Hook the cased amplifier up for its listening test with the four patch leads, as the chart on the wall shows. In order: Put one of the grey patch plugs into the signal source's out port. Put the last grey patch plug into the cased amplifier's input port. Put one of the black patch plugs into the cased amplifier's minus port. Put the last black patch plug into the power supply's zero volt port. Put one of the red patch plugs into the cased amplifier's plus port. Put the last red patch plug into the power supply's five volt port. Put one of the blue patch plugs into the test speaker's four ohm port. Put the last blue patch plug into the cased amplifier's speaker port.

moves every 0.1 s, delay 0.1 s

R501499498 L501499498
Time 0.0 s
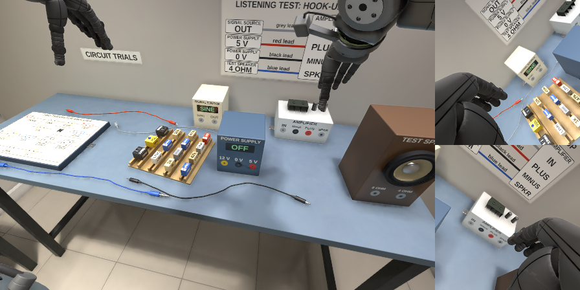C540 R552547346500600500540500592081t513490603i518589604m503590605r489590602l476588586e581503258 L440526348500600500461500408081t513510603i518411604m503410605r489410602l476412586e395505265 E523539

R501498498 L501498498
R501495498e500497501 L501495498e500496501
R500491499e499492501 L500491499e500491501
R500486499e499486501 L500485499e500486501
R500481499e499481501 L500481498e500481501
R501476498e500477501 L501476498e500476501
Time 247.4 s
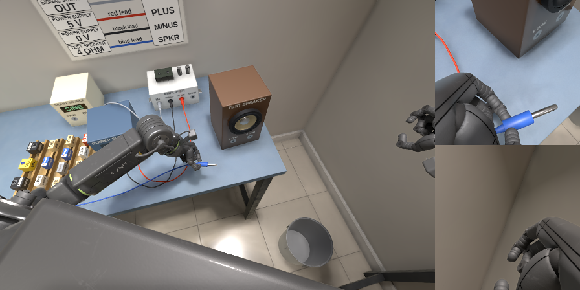C558 R597590315484578561543450575013t514521591i514558591m506537562r492534555l482533550e623545207 L484644321545575452497447415003t515473590i515452591m506462553r491465547l482465543e403608274 E516558

hold
hold
hold
hold
hold
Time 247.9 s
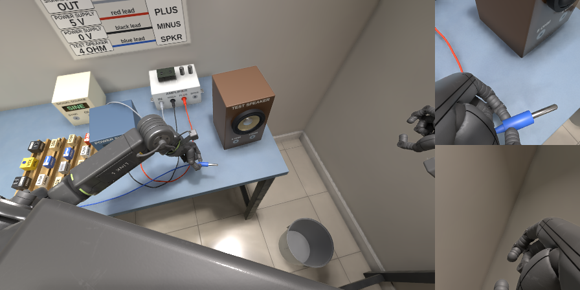C558 R598590315485578561543450575013t514521591i514558591m506537562r492534555l482533550e625545206 L486644320545575452497447415003t515473590i515452591m506462553r491465547l482465543e405608274 E516558

hold
hold
hold
hold
R496500503500498498500t500497500i499503500 L505499500500499500500
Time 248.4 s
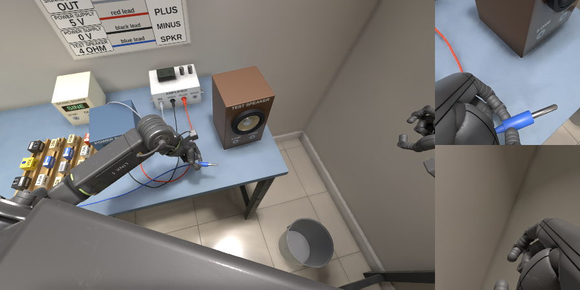C558 R598590315485578561543450575013t514521591i514558591m506537562r492534555l482533550e625545206 L486644320545575452496447415003t515473590i515452591m506462553r491465547l482465543e406608274 E516558

R491500508500496494500t500491501i499509500 L511499502500497500500e506501508
R483500516499493490500t499488502i499514502 L520499505500494500500e510500517
R477500524499490485500t499485508i499516509 L528500507500491500500e514498525
R469501533498487480500t499485511i499517513 L539500510500488501500e522499532
R463501539498483476500t500482510i500515509 L547499512500486501500e530499537
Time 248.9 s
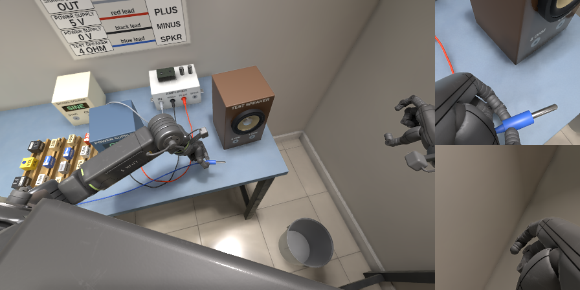C558 R593590321490580559530447579036t513507596i513575598m506537562r492534555l482533550e626555210 L493644322548575455503447415003t515473590i515452591m506462553r491465547l482465543e409609279 E516558

R457501544498481473500t502485505i501510503 L553499513500483500500e537498539
R454501546498480472500t500491501i501505500 L555499513499481500500e542496539
R452501546498479471500 L556499512498479499500e546495537
R452501546498479470500i500501500 L556499511498477499500e549493535
R453501545498479470500 L557499509497474498500e551491532
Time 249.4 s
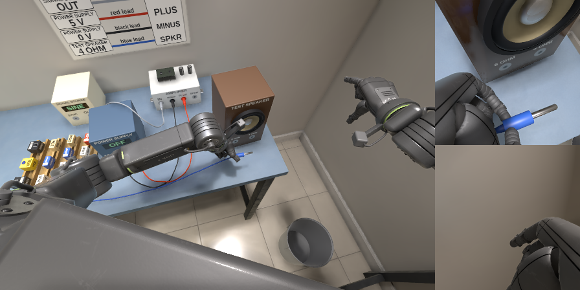C558 R575591340506584555487446583061t513489603i513589604m506537562r492534555l482533550e621577233 L517644328558575467525445420003t515473590i515452591m506462553r491465547l482465543e424608294 E516558

R454502545498480471500 L555500508497472498500e553488528
R455502545498480471500 L550501507496470497500e550488522
R455503546498480471500 L543502506496469496500e545490516
R455503546498480471500 L532503503496469494500e535492511
R454503546498480471500 L522504502497468492500e525493507
